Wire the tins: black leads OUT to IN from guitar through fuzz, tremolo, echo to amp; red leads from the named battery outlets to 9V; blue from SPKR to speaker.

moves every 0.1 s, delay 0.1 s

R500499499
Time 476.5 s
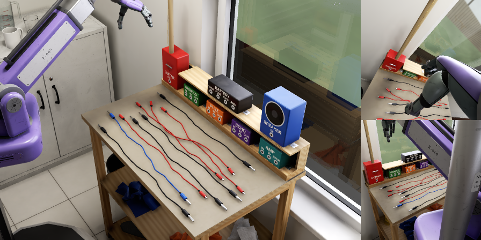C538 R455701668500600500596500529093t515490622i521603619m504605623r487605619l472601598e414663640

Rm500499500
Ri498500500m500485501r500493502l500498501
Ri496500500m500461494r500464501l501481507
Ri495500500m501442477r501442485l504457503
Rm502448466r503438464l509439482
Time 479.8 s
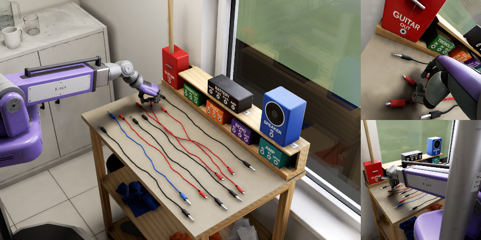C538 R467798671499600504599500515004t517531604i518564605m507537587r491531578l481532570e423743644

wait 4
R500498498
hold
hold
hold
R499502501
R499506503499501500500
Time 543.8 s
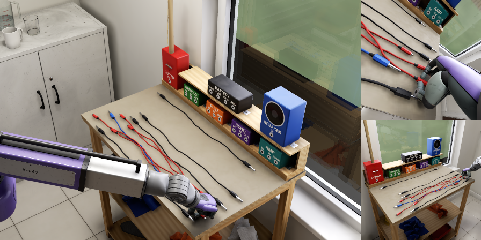C538 R517805513493600500588506547000t518537605i519559604m507533570r492529564l483531556e473748498

R500500499t500499500i500501500r499500500
Rt500495500i499504500m500500501r500500501l500500501
Rt500493501i499505501m500502505r500500503l500500502
Rt499493501i499505501m499501510r500501510l500501507
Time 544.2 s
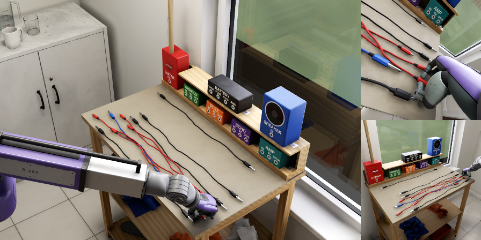C538 R518806513493600500588506547000t518534604i519562604m507533571r492529565l482531557e473748498

Rt499498500i499502501m499500509l500500507
Ri500501501m499502509r500502509l500501509
R499499500t500502499m500502507l500501508
R499497500m500502506r500501503
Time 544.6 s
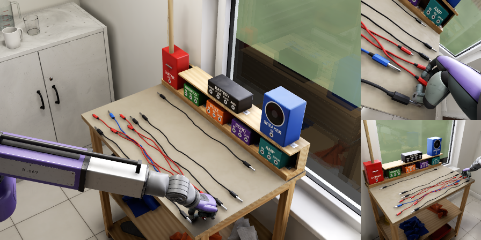C538 R518805513493600500588506547004t517531605i518564605m506534582r492530575l482532566e473748498

R499495500m500501503
R500491500m500501502r499500501l500500502
R500488500
R500486500t500497500i500502500
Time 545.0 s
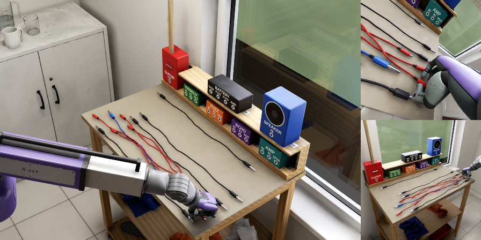C538 R518803513493600500588506547004t518532604i518565605m506536586r491531578l482532570e473747498

R499484499
R499484499
R499486499i499501500
R500490500
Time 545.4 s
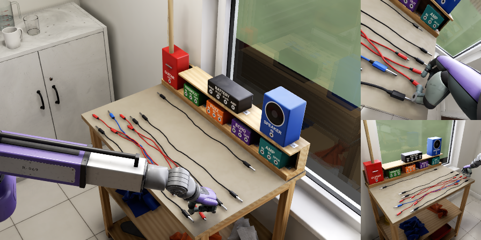C538 R517797513494600500588506546007t518529604i518567605m506536587r491531579l482532570e473742498

hold
R499498500
hold
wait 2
B505505500
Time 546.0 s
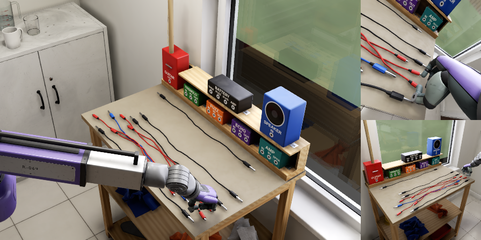C538 R517795513493600500588506547008t518529604i518567605m506536587r491531579l482532570e473740498

B514514500
B524525500
B532534500
B538540500
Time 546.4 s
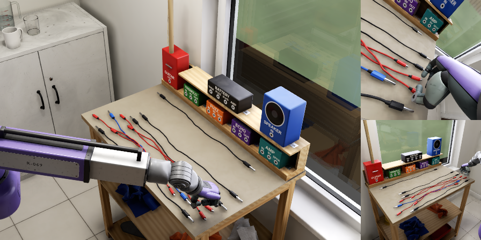C538 R521795519494600501588505547008t518529604i518567605m506536587r491531579l482532570e477740504

B542544500
B543545500
B543544500
B539540500
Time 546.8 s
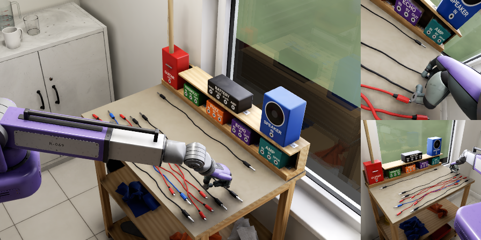C538 R532795542493600500588506547008t518529604i518567605m506536587r491531579l482532570e488740527

B533534500
B525526500
R499499498 B515516500
B506507500
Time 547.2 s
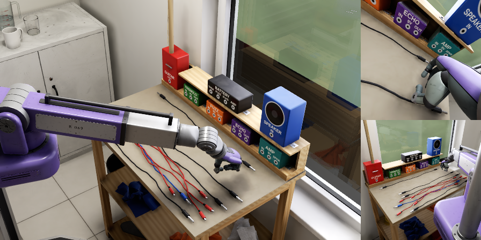C538 R542796561493600500588506547008t518529604i518567605m506536587r491531579l482532570e497740545

hold
hold
hold
R499500502
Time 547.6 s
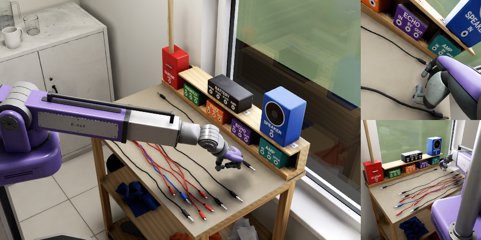C538 R543795562494600500588506546008t518529604i518567605m506536587r491531579l482532570e498740547

R495499509500499500500
R489498518500498500500
R482498531500497499500
R477498541501495499500
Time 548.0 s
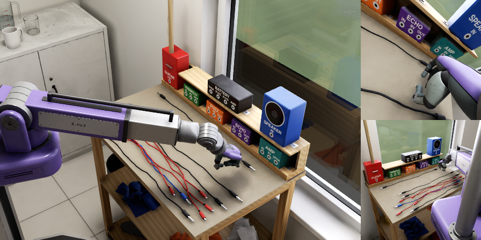C538 R541795566493600500588506548008t518529604i518567605m506536587r491531579l482532570e497740550

R474498547501494499500
R473497550501493499500
R473497551501493499500
R472497552502493499500
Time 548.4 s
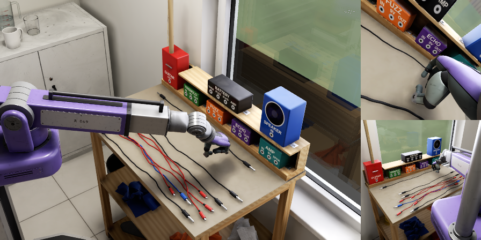C538 R531795584495600500584504554008t518529604i518567605m506536587r491531579l482532570e488740564

R473498551502493499500
R473498550502493499500
R473498551502493499500
R472497551502493499500
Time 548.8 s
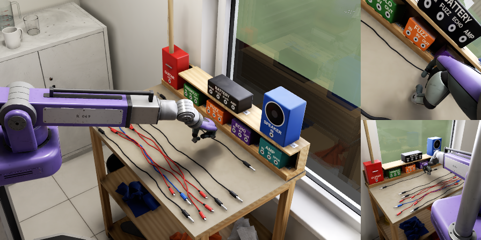C538 R520794605497600501578502563008t518529604i518567605m506536587r491531579l482532570e478739579

R472497551502493499500
R473498550502493499500
R474498550502493499500
R473498551502493499500
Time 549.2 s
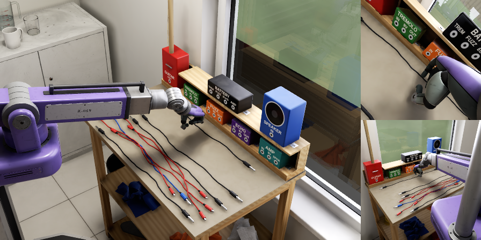C538 R509794626498600503572500570008t518529604i518567605m506536587r491531579l482532570e469739594

R473498550502494499500
R473498550502494499500
R473498549502493499500
R472497550502493499500
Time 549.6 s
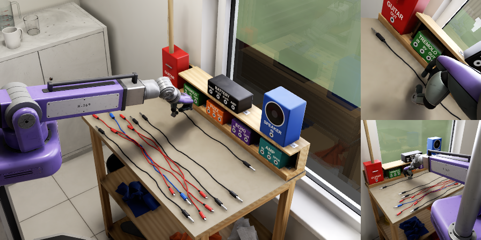C538 R498793648500600504565497576008t518529604i518567605m506536587r491531579l482532570e462739609

R473497550502493500500
R474498551502493500500
R476499548502493499500
R479499544502494499500
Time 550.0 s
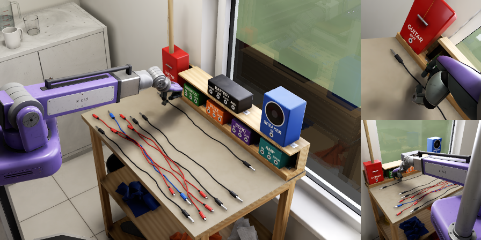C538 R487793669500600505557495582008t518529604i518567605m506536587r491531579l482532570e455739625

R487503535502495500500
R497509526502496500500
R506513517
R510513511
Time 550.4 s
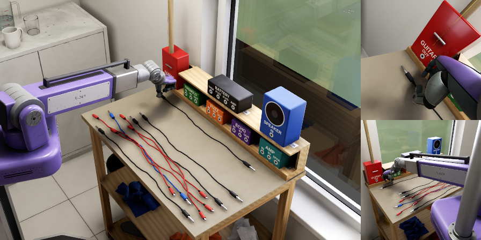C538 R481794684501600507551493586008t518529604i518567605m506536587r491531579l482532570e452741637

R508508505500499500500
hold
hold
hold
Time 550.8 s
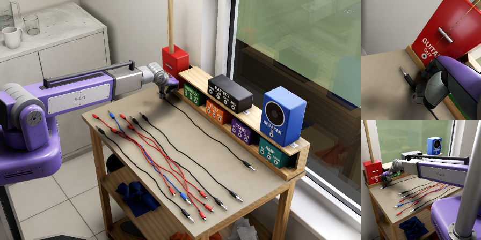C538 R484798687500600507549494587008t518529604i518567605m506536587r491531579l482532570e456745640

hold
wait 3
R496501501501501500500
R493504504
R492508505
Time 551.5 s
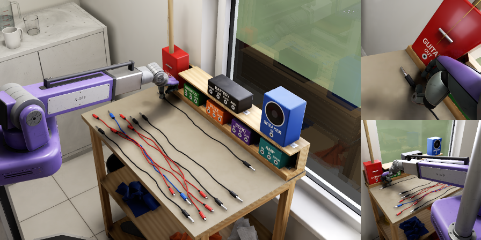C538 R483799688501600508550493586008t518529604i518567605m506536587r491531579l482532570e455745640

R493510503
R495511501
R497511500
R499510500
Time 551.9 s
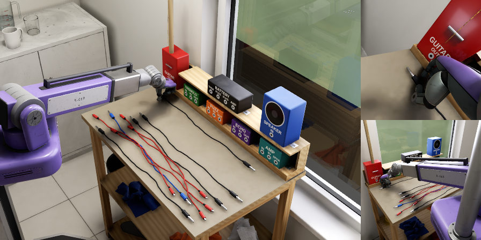C538 R480803689501600508550493586008t518529604i518567605m506536587r491531579l482532570e453749641

R500508499
R500504499
hold
Rt500501501i500498500
Rt500504501i501495499
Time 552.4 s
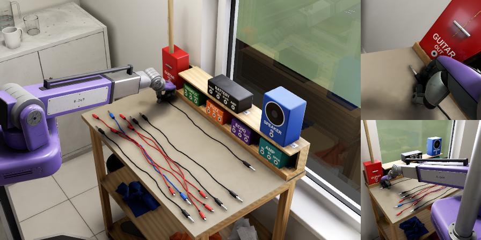C538 R480806689500600508550493586007t518529603i518567605m506536587r491531579l482532570e453751642

hold
Rt500504501i501495499
Ri500495499
hold
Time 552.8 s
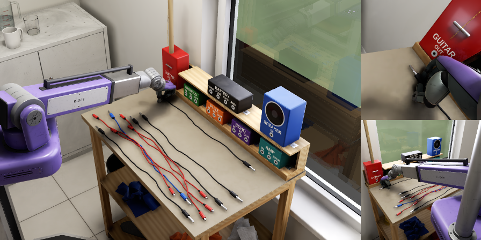C538 R480806689500600508550493586002t517532603i519562604m506536587r491531579l482532570e453751642

Rt500499500i500499499
Rt500501499i500498498m500499497r500499497l501500498
Rm500498496r501499496l502499496
Rt501503500i501496499m500498496
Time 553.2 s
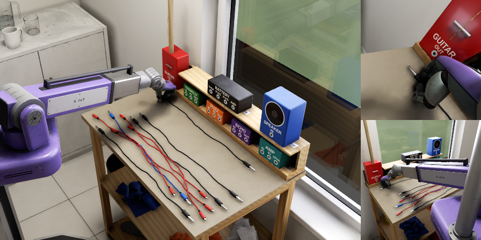C538 R480806690500600508550493586001t517532603i519560604m506536586r491531578l482532570e453751642

Rm500498496r500499496l502499496
Rm500498496r500499496l501499496
Rt500503499i500496498m500498496r500499496l501499496
R500501499m500499496r500499496l501500497
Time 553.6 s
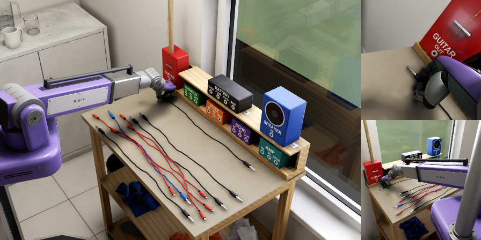C538 R480806689500600508550493586000t518534603i519560604m507534581r492530574l483531564e453751642

Rm500499496r500499496
hold
Rt500501500i501495498m500500497r500499496l500500498
hold
R500499500t500506497i502489494r500501498l500501500
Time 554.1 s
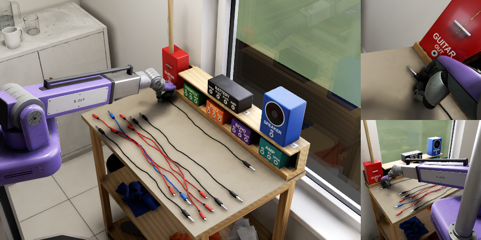C538 R480806689501600508550493586000t518535603i519560604m507532576r492528569l484530560e453752642

R500498500t501515492i504482487r500501499
R500495499t503522486i506477481m500500498r500501498l500501501
R500491499t503522485m500500497r500500496l500500499
R502486497500501500500t504524484i505478482m500500497l500500498
